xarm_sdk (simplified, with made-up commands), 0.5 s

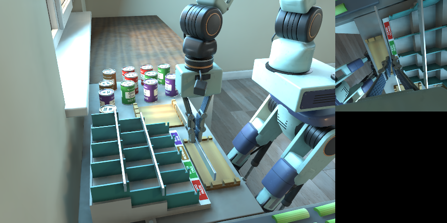R 426 216 899, -1 0 -100, 100 -1 -1, 4. Base. Camera 635 792 1299, -20 -85 -48, -97 23 0
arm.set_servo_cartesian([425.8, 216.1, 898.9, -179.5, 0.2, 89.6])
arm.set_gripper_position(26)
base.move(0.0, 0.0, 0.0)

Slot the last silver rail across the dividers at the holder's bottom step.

arm.set_servo_cartesian([460.7, 215.8, 883.2, -179.9, 0.2, 89.5])
arm.set_gripper_position(0)
base.move(0.0, -0.2, 0.0)
